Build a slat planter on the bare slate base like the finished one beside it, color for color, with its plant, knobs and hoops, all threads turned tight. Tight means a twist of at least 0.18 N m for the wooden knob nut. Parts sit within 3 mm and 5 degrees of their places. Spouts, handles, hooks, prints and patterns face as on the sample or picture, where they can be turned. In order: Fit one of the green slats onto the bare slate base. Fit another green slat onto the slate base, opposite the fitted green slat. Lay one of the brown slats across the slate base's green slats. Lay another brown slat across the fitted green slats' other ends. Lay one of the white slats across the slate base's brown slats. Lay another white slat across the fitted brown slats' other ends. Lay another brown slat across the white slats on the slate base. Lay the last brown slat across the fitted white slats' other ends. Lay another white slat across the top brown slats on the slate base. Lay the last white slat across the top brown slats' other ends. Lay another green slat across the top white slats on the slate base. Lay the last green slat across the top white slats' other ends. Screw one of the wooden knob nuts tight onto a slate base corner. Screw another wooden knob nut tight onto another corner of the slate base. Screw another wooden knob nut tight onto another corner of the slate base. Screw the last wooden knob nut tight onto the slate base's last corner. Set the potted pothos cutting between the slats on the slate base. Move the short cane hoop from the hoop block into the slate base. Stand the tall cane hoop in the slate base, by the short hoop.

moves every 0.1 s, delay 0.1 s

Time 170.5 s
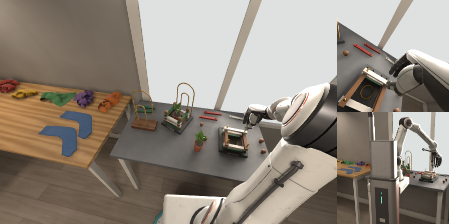C545 R616653384499600501526499597025t521543677i530589678m506589677r482590673l460593655e556534283

R509499487 B513509500
R508499487 B513509500
R507499487 B512508500
R506500487 B511508500
R507500487 B511508500
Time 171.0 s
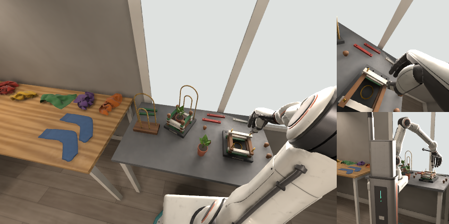C545 R620653377499600501526499597025t521543677i530589678m506589677r482590673l460593655e556534281

R507499488 B511508500
R507499489 B511507500
R506499489 B511507500
R506499489 B510507500
R506499490 B510507500
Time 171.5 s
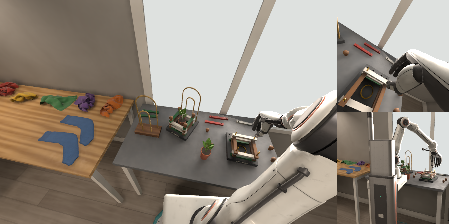C545 R624653370499600501526499597025t521543677i530589678m506589677r482590673l460593655e556533278

R506500490 B509506500
R505500490 B509506499
R505500490 B509506499
R505499491 B508506500
R504500492 B507505501
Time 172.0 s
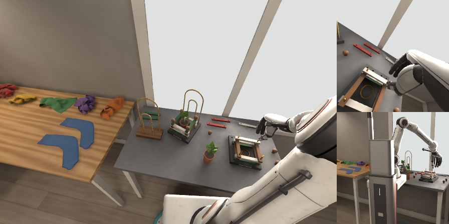C545 R628653365499600501526499597025t521543677i530589678m506589677r482590673l460593655e557533277

R504499492 B507505500
R504499493 B507505500
R503500493 B507504500
R503500493 B506504500
R504499494 B505504500
